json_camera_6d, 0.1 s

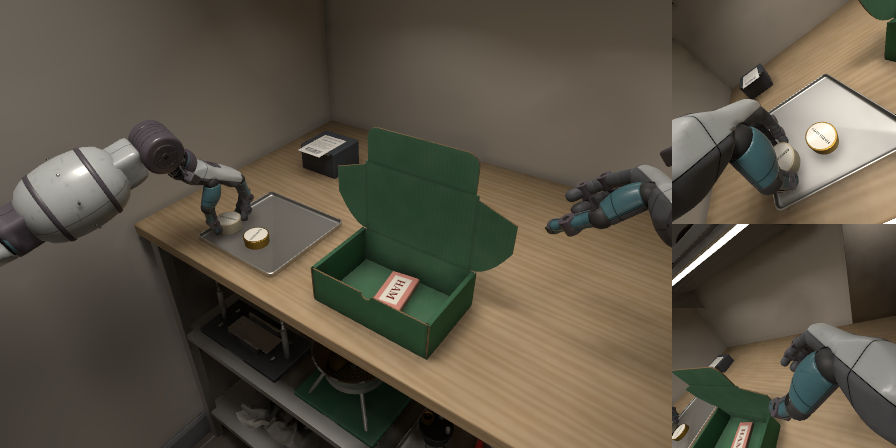R 338 -18 716, -60 21 77, 63 -47 62, 62, tips 21 17 153, 30 99 155, 6 99 155. L -241 -11 1135, 5 82 57, -64 46 -62, 50, tips 22 -21 153, 30 -91 154, 5 -93 155. Base. Camera 660, -5 -82 -56
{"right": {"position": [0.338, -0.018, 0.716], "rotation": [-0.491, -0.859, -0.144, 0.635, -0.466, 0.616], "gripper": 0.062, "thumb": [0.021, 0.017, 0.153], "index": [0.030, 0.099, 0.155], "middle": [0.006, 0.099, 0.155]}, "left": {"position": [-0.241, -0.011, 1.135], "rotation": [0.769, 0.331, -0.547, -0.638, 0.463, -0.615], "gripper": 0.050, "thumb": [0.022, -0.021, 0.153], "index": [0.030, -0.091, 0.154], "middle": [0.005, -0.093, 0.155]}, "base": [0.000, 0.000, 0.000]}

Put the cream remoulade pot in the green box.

{"right": {"position": [0.338, -0.018, 0.716], "rotation": [-0.491, -0.859, -0.144, 0.635, -0.466, 0.616], "gripper": 0.062, "thumb": [0.022, 0.017, 0.153], "index": [0.030, 0.100, 0.155], "middle": [0.006, 0.100, 0.155]}, "left": {"position": [-0.232, -0.032, 1.109], "rotation": [0.768, 0.331, -0.548, -0.638, 0.463, -0.615], "gripper": 0.035, "thumb": [0.022, -0.030, 0.152], "index": [0.030, -0.085, 0.153], "middle": [0.006, -0.088, 0.154]}, "base": [0.000, 0.000, 0.000]}
